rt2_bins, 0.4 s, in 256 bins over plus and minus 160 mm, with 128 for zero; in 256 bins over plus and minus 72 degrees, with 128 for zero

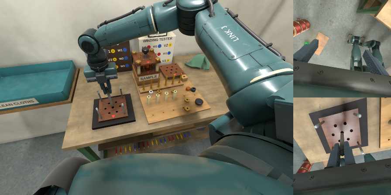R 510 -80 144, -1 1 -100, -29 -96 -1, 11. L 332 365 313, 0 0 -100, 0 -100 0, 110. Base. Head -30 48. Camera 98 -39 513, 58 -34 -74, -50 -87 0

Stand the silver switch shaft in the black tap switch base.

0 128 128 108 127 128 128 255 128 128 128 128 128 128 0 128 128 128 128 128
